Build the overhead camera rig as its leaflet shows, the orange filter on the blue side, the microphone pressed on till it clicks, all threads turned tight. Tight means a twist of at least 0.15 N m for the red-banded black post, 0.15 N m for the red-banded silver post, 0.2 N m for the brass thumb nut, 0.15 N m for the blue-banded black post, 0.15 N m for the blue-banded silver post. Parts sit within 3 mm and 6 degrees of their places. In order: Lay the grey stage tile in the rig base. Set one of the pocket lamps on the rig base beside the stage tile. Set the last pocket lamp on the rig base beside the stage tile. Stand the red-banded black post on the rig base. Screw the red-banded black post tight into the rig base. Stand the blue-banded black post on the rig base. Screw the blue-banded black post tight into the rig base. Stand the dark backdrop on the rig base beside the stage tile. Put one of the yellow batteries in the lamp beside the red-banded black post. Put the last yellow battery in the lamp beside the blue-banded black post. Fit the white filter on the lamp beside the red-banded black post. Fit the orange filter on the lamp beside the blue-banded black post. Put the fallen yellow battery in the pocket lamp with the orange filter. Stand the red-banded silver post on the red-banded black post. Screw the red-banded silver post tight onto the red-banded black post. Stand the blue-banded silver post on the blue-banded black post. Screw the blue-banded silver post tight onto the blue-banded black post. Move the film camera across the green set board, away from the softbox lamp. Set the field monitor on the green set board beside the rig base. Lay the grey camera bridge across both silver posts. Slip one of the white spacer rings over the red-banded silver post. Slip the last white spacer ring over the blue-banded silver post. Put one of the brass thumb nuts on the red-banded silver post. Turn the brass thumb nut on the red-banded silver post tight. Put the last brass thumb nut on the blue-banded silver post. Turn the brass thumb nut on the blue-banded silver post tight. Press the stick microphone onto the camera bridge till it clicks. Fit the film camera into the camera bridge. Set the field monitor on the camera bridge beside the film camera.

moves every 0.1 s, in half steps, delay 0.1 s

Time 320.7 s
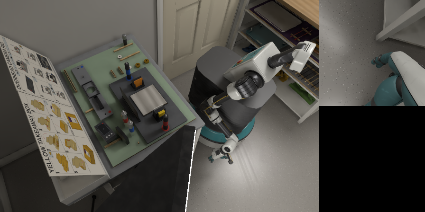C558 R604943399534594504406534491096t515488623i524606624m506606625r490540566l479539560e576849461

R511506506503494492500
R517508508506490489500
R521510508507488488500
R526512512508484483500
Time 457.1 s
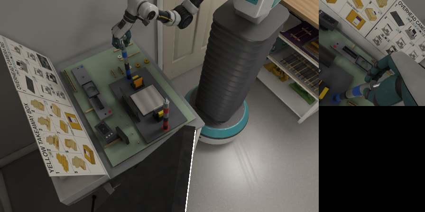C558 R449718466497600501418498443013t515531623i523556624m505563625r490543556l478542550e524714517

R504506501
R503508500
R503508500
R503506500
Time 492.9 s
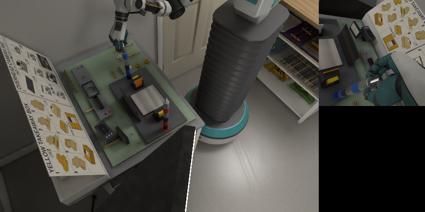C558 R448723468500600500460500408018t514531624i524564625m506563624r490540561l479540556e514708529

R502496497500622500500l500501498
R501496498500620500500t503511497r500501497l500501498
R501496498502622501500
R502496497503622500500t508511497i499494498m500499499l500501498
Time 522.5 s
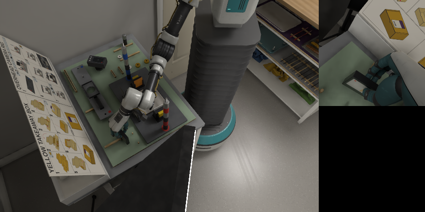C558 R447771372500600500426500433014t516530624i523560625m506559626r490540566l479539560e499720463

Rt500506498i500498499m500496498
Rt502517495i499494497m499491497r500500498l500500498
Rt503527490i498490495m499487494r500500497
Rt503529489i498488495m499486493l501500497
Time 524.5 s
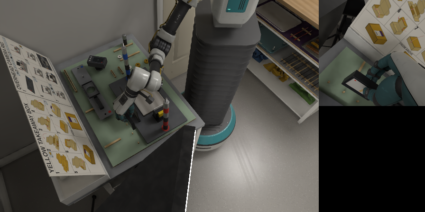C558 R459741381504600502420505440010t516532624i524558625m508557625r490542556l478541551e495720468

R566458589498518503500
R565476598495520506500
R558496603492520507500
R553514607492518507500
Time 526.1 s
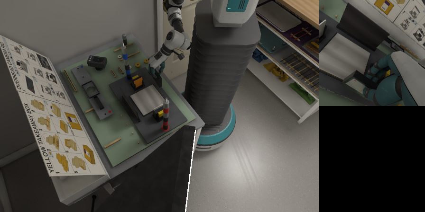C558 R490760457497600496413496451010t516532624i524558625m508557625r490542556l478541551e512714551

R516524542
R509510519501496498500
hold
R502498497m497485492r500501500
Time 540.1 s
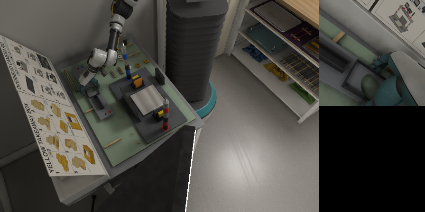C558 R395783446502600497417500445071t515504625i523589626m506589625r490540561l479540555e443712534

hold
R502482501m500489499r500500497l500501498
R502460501
R501428498
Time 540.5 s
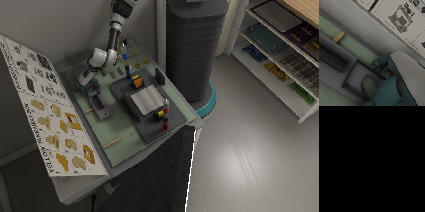C558 R395781446502600497417500445071t515503625i523589626m506589625r491540558l479541553e442712534

R504402495r499501499l500501498
R512388487502498501500
R522388474502496501500
R534396458502492501500r500501499
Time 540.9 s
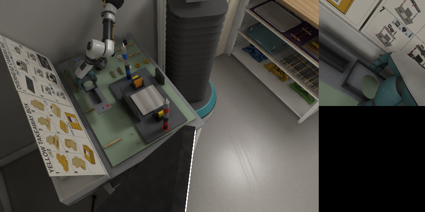C558 R396763444501600498417500444071t515503625i523589626m506589625r490541557l478542551e432699538

R541406441500490500500
R550416433500490500500
R555422429501488498500i500490500r500502499
R561422431502488501500
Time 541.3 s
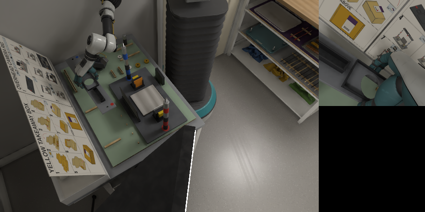C558 R404746432501600498421500439071t515503625i523589626m506589625r490542556l478542551e430694532

R565422436502490501500
R569422447502492501500
R570418452500492500500
R574416458500492500500
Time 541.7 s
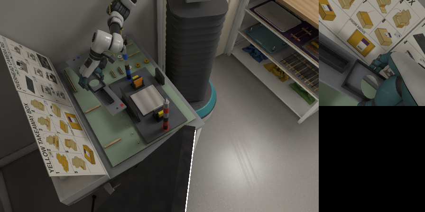C558 R417732420501600500425501434071t515504625i524589626m506589625r490543555l478542551e441704517

R574414460500492500500
R573416462500492500500
R573414462499492502500
R572416464500494500500
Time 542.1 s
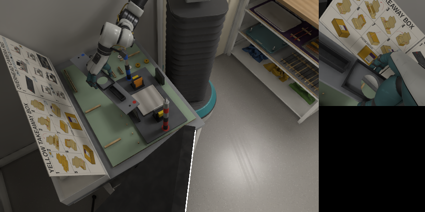C558 R431716412501600499429500430071t515504625i524589626m506589625r490543555l478542550e454707501

R573418465500494500500
R564426470502494501500
R552438477
R534456485500496500500
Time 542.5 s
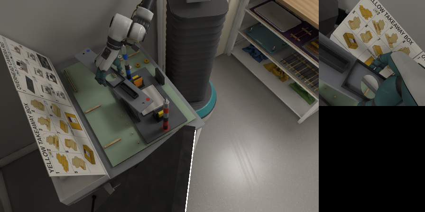C558 R445701404500600500432500427071t515504625i524589626m507589625r490543555l478542550e469704485

R518476493
hold
hold
R502494504
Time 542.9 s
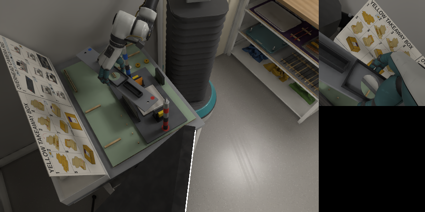C558 R448697403501600500433501426071t515504625i524589626m507589625r490543555l478542550e474701480

hold
B499506495
B498517485
B497530474
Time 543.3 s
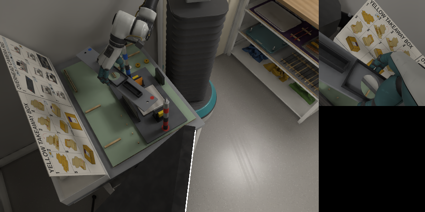C558 R447698404501600500432501427071t515504625i524589626m507589625r490543555l478542550e474701481

B496541465
B494551457
B494557451
B494561448
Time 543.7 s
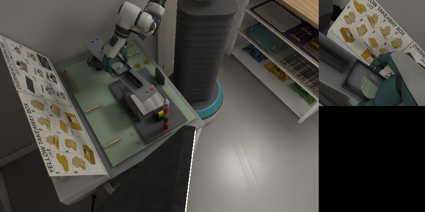C558 R451697419501600500425500434071t515504625i524589626m507589625r490543555l478542550e484702491

B495561448
B494559449
B495554453
B495545460
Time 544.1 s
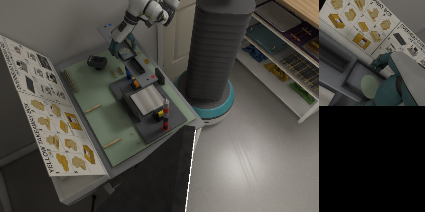C558 R457697440501600500416500446071t515504625i524589626m507589625r490543555l478542550e500701506

B496536468
B497524479
R496498502 B499512490
hold
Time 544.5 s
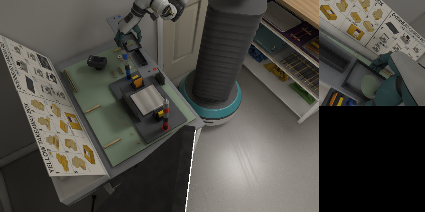C558 R461697451500600500412500453071t515504625i524589626m507589625r490543555l478542550e510701515

hold
hold
hold
hold
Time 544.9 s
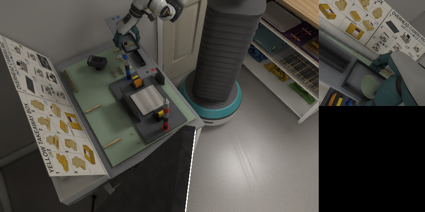C558 R459698451501600500412501453071t515504625i524589626m507589625r490543555l478542550e511701515

hold
hold
hold
hold
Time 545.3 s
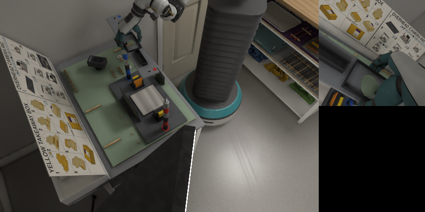C558 R461697451501600500412500453071t515504625i524589626m507589625r490543555l478542550e511701515

hold
R515498484500498500500t502522499
R528504466500496500500
R540512443500494500500
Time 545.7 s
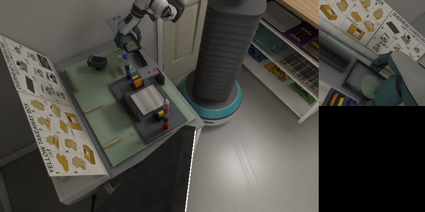C558 R461698449501600500412501452071t516504625i524589626m507589625r490543555l478542550e512701514

R546516432500492503500
R549518424500492503500
R546516427500492500500
R541514438500492500500
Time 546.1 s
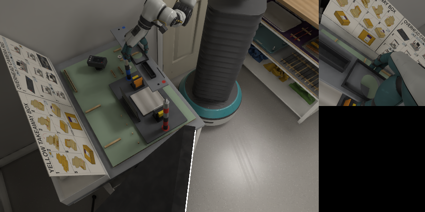C558 R470702435500600501415500448071t516504625i524589626m506589625r490543555l478542550e522700505

R532508454
R521502475499496502500
hold
hold
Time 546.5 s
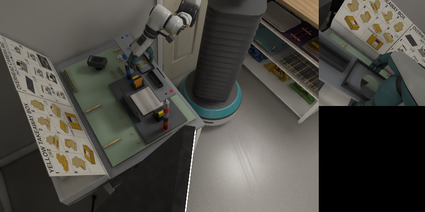C558 R475705426500600501417500445071t517504625i524589626m507589625r490543555l478542550e529697500

Rt499522499m499489499
hold
hold
hold
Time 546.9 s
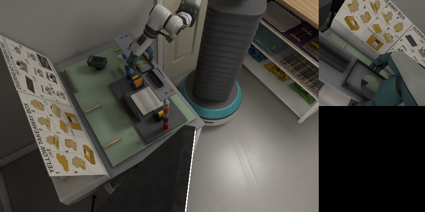C558 R475705426500600500417500445071t515504625i524589626m506589625r490543555l478542550e529698500

R504494505
hold
hold
hold
R503504500
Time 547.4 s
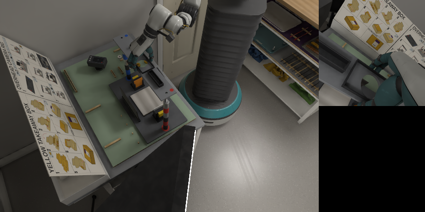C558 R475705427500600500417500445071t515504625i524589626m506589625r490543555l478542550e528698500

R503514500
R504520501
R504516501500500503500
R504508501
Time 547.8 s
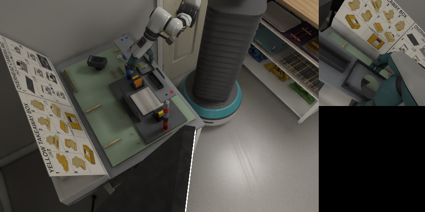C558 R475709426500600500417500445071t515504625i524589626m506589625r490543555l478542550e529699501

hold
hold
hold
hold
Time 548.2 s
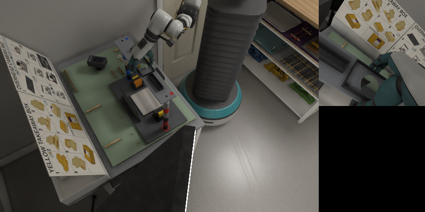C558 R475710426499600501417499445071t515504625i524589626m506589625r490543555l478542550e529700501

hold
R504498501
R504502501499502502500
R503506502
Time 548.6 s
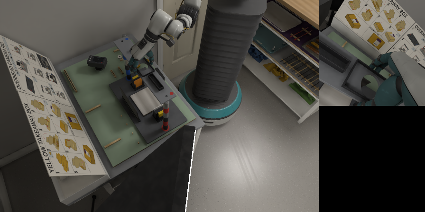C558 R475710426499600501417499445071t515504625i524589626m506589625r490543555l478542550e529700501

R503506502
R503506502
R503504502
R503504502
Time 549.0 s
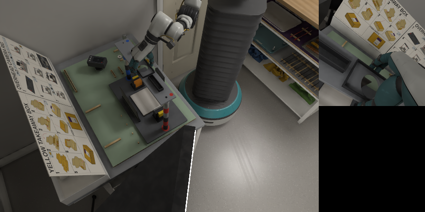C558 R475713426498600500416499445071t515504625i524589626m506589625r490543555l478542550e530702502

R503504502
R503506502
R503506502
R503506502
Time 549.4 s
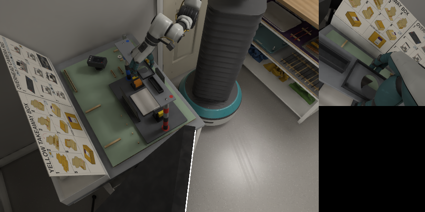C558 R475715426498600500416499445071t515504625i524589626m506589625r490543555l478542550e530703503

R503506502
R503506502
R503506502
R502502501
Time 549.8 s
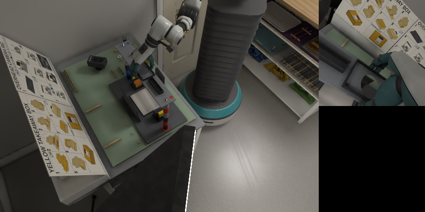C558 R475717426498600500416499445071t515504625i524589626m506589625r490543555l478542550e530704504

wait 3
R503496502t501511500i499495500m500494499
Rt501500500i500500501m500499500
Rt500498500i500502500m500502500
Rt500496500i500504500m500504500
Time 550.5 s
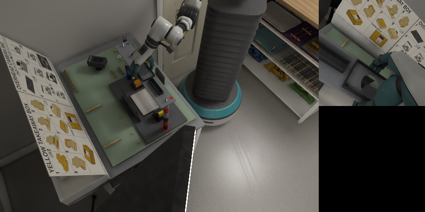C558 R475718426498600500416499445072t515503625i523590626m506590625r490543555l478542550e530704504

Rt500495500i500506499m500507500r500499502l500499501
Rt500496500r500496504l501498505
Rm500503500r500499505l500499504
Ri500501500r500499503l501498504
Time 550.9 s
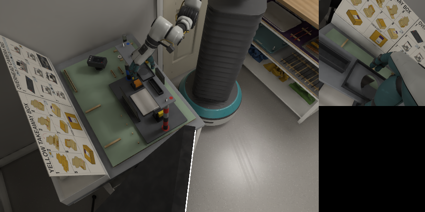C558 R475718426498600500416499445084t515497625i524596625m506596626r490542558l478541552e530704504

Rr500501504l500499504
Rl501499504
Rr500501503l500500502
Rr500500502l500500502
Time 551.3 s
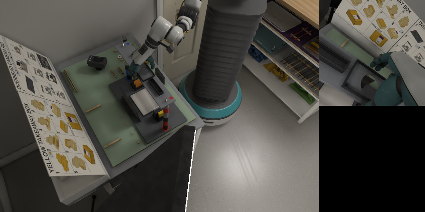C558 R475718426498600500416499445086t515496625i524597625m506597626r490541563l479539558e530704504

hold
R503492502r500499501
R502478501
R498460503500498500500r500499501
R486444512500496500500
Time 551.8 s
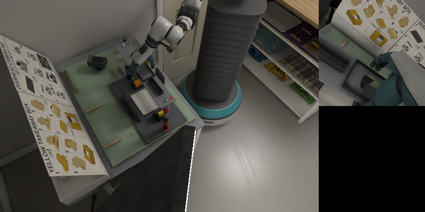C558 R475717426498600500416499445086t515496625i524597625m506597626r490541565l478539560e530704504

R472440521500496500500
R453446530499494502500
R445460534499492502500
R449472532500492500500
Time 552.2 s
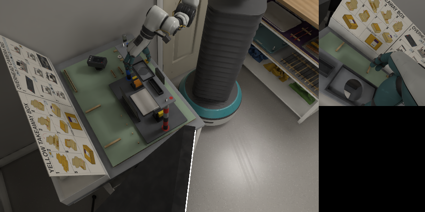C558 R470707429498600500418498443086t515496625i524597625m506597626r490540566l478539560e525699503

R461480526500494500500
R479488515
hold
hold
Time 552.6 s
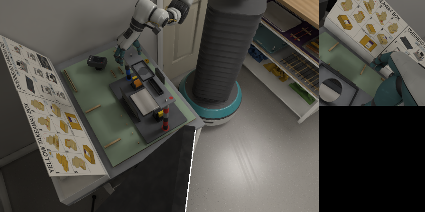C558 R461703434498600500420498439086t515496625i524597625m506597626r490540566l478539560e517697507

hold
Rm500499500
Rt500498500i498503500m499486498
Rt500495500i495506500m499460482
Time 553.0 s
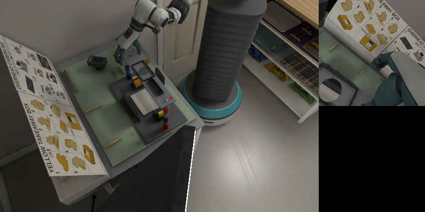C558 R461703434498600500420498439085t515496625i524597625m506597626r490540566l478539560e517697507

Rt500493499i493507499m500454463
Rt500494499i494505499m501467454
hold
hold
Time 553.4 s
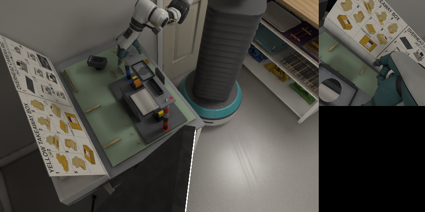C558 R461703434498600500420498440072t515489623i517605624m506547588r490540566l478539560e517697507

hold
hold
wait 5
R484492515500496500500t500515501i500489501
R461488529499492502500t500516500i500488501
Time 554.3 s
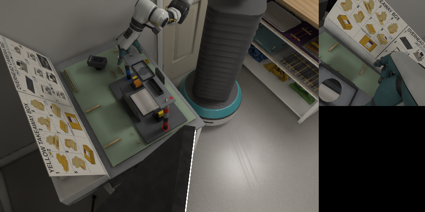C558 R461703434498600500421498439070t515489623i516604624m506544575r490540566l478539560e517697507

R437488548500486503500t500513497i500488498
R426494560502484501500t500509492i500488489
R419500569502482501500t500512485i500487483
R421508573502480501500t501511486i501489486
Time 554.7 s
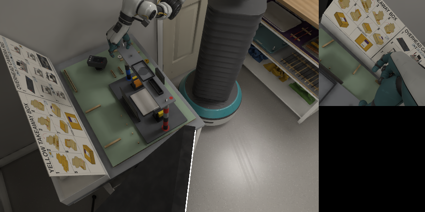C558 R447702444497600500427498432040t516508618i516583618m506544575r490540566l478539560e507696514

R427520578504476501500t500507495i500498498
R436532580504474501500t500506496i501495497m500500498r500500499l501500499
R445546581503474500500t500502498i500498498m500500499r499500500l501500500
R456558579504472498500
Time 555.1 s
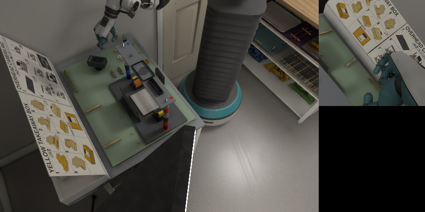C558 R432708459496600503439500421025t516520608i516575608m506544574r490540565l479539559e494695532

R470572575504472498500t500500499i500498499
R484582565502472497500t500505498i501493498m500500498r500500498l500500498
R498592556502474497500t500501500i500498500m500500501r501500500l500500499
R509596549501476496500t501505499i501496499m500500499r500500499l500500499
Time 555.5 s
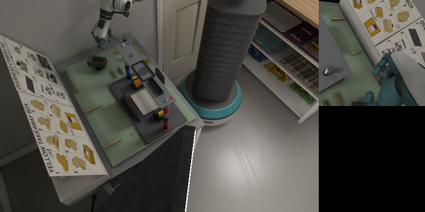C558 R426723473497600505456503410020t516522606i517570606m506544573r490540565l479539559e486693552

R521600543501478496500t500499501i499503501m500500502r500500501l500500501
R527598537500480497500m500500501r500500501
R535600533500482497500
R539600531497482498500
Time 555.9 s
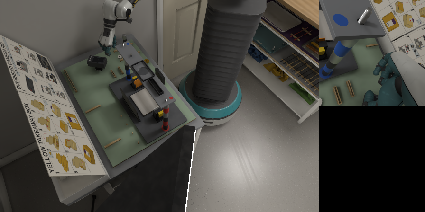C558 R430744481499600505470504405021t516522606i517572607m506544574r490540566l478539559e485693565

R544598528497484498500
R547594527496486499500
R551592525496488499500
R552588524496488499500
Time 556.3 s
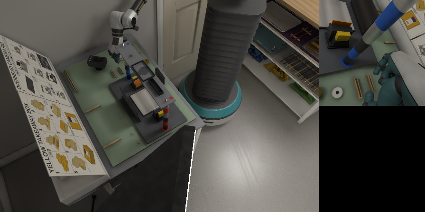C558 R438764487500600502480502402022t516521607i517573607m506544574r490540566l478539559e489698572

R546574519496490499500
R534556515497492500500
R518530509
R510510503500498500500
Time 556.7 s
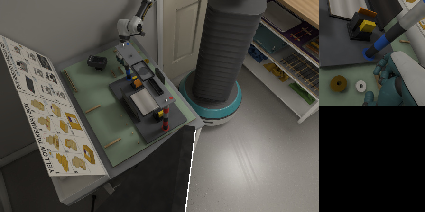C558 R446778491500600500487500401022t516521607i517573607m506544574r490540566l478539559e493704575

hold
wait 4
R501496498
R500496497
R501496498
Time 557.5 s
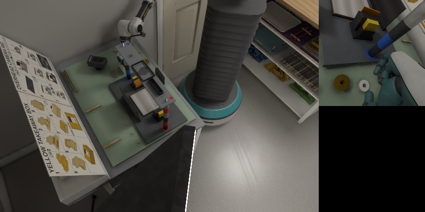C558 R446779491500600500487500401022t516521607i517573607m506544574r490540566l478539559e494705575

hold
hold
R504514501
R504534501
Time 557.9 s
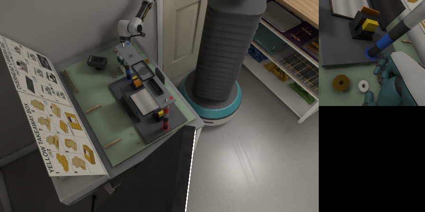C558 R446779490500600500487500401022t516521607i517573607m506544574r490540566l478539559e494705575

R506542499
R503532500
R503516500
hold
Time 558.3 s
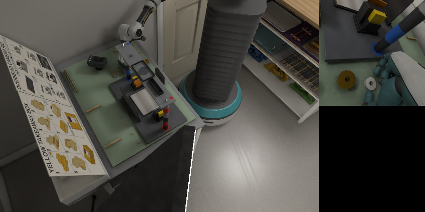C558 R446787491500600500487500401022t516521607i517573607m506544574r490540566l478539559e497710571

hold
hold
Rt501505500i500495500
hold
Ri501495500
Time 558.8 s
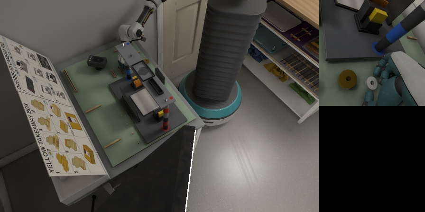C558 R446787490500600500487500401018t517524607i517570607m506544574r490540566l478539559e498710570

Ri500495500
Rt500501500
Rt500502500i500495500
Rt501503500i501495500
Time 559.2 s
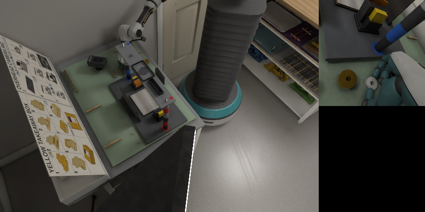C558 R446787490500600500487500401012t517527607i518565608m506544574r490540566l478539559e498710570

Rt501504500i501495500
R503498500t500501499i500499499
R504500501t500503498i500497498m500500497r500500498l501500498
Rr500500497
